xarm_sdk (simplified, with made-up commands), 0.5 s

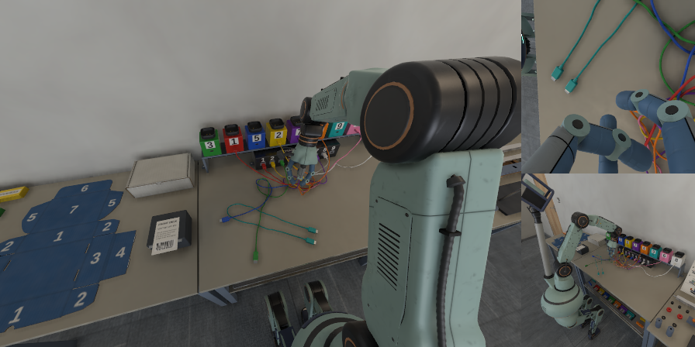R 409 -33 146, -31 18 -93, 84 -40 -35, 26, tips 0 28 102, 15 9 147, -15 9 147. Base. Camera 60 192 644, 64 -16 -75, -24 -97 0
arm.set_servo_cartesian([409.2, -32.7, 146.1, -159.2, -1.5, 63.9])
arm.set_gripper_position(156)
arm.move_thumb(0.0, 28.3, 102.0)
arm.move_index(15.2, 8.8, 146.5)
arm.move_middle(-14.9, 8.8, 146.5)
base.move(0.0, 0.0, 0.0)

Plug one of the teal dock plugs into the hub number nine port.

arm.set_servo_cartesian([347.5, -6.7, 123.7, -157.3, -0.5, 112.0])
arm.set_gripper_position(155)
arm.move_thumb(0.0, 28.2, 102.1)
arm.move_index(14.7, 9.2, 146.6)
arm.move_middle(-15.4, 9.2, 146.5)
base.move(0.1, 0.0, 0.0)
